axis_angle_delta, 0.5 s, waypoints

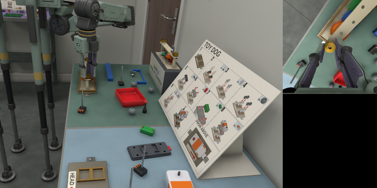R 356 -476 87, 0 0 -100, 76 65 0, 24. Base. Camera 366 -1424 497, 20 86 -46, 98 -17 10

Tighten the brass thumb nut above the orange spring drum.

position: 0.0 0.0 0.0; rotation: 0.00 0.00 -1.00 61.0; gripper: 0.0
base: 0.0 0.0 0.0
